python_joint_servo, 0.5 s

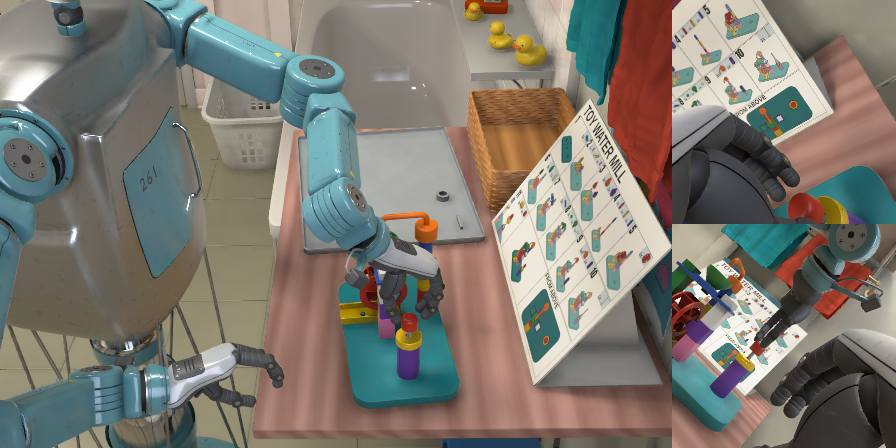R joints 40 74 -110 130 -80 -57 124, 310 -205 98, 60 30 -74, 66 34 67, 36, tips 15 21 125, 21 72 125, 5 73 126. L joints 79 -10 -92 67 41 -95 106, 508 -72 145, -1 -2 -100, -89 -47 1, 27, tips 15 -24 124, 21 -67 126, 3 -65 125. Torso joints 398. Base. Camera 578 -925 930, -16 79 -59, 98 18 -4
right.servo_j([0.694, 1.292, -1.927, 2.271, -1.396, -0.995, 2.171])
right.gripper.move(0.036)
right.move_thumb(0.015, 0.021, 0.125)
right.move_index(0.021, 0.072, 0.125)
right.move_middle(0.005, 0.073, 0.126)
left.servo_j([1.374, -0.173, -1.603, 1.177, 0.716, -1.655, 1.853])
left.gripper.move(0.027)
left.move_thumb(0.015, -0.024, 0.124)
left.move_index(0.021, -0.067, 0.126)
left.move_middle(0.003, -0.065, 0.125)
torso.move(0.398)
base.move(0.000, 0.000, 0.000)

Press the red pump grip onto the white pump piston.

right.move_index(0.021, 0.073, 0.125)
right.move_middle(0.004, 0.072, 0.125)
left.servo_j([1.376, -0.171, -1.601, 1.114, 0.706, -1.622, 1.800])
left.gripper.move(0.026)
left.move_thumb(0.015, -0.025, 0.124)
left.move_index(0.021, -0.067, 0.125)
left.move_middle(0.004, -0.067, 0.125)
